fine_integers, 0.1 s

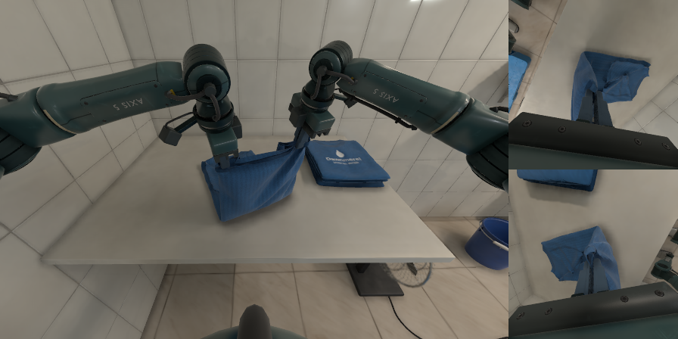R 568 -122 1067, 32 8 -94, -86 -38 -33, 4. L 480 73 1063, 34 2 -94, 87 37 32, 5. Base. Head 0 36. Camera 117 0 1303, 81 0 -59, 0 -100 0
56820,-12183,106692,-24008,15785,-3260,395,47968,7276,106301,15984,23603,2971,490,0,0,0,15,6291

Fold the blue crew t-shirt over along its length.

58839,-11280,107198,-24101,15859,-3059,439,49987,8089,106807,16034,23713,2735,527,3,-1,0,34,6294
